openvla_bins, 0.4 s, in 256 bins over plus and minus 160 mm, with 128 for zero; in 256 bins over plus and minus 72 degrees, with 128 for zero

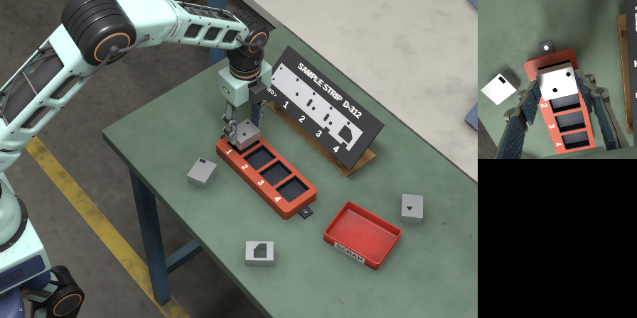R 11 -69 1719, -1 60 80, 78 -50 38, 55. Camera 1411, -1 -60 -80

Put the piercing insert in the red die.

127 134 134 127 128 127 84
